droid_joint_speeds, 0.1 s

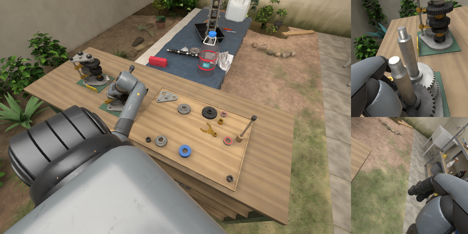R joints 5 135 -29 134 70 -17 62, 486 -381 331, 0 0 -100, 100 0 0, 96, tips 17 -13 122, 29 106 123, 6 107 125, -18 107 121. L joints -5 18 31 91 -20 -80 106, 344 679 112, 33 20 -92, 59 -80 4, 14, tips 17 -25 108, 26 -66 110, 6 -45 64, -14 -43 56. Torso joints 815. Base. Head 43 54. Camera 103 49 721, 43 40 -81, 68 -73 0

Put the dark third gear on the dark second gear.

[0.02, 0.02, -0.02, 0.01, 0.00, 0.01, 0.01, 0.00, 0.000, 0.000, 0.000, 0.000, 0.000, 0.000, 0.000, 0.000, 0.000, 0.000, 0.000, 0.000, -0.01, 0.00, 0.00, 0.01, 0.00, 0.00, 0.00, 1.00, -0.004, 0.061, 0.038, 0.005, -0.055, 0.053, 0.000, 0.000, 0.000, 0.000, 0.000, 0.000, -0.001, 0.000, 0.000, 0.00, 0.00, 0.00]
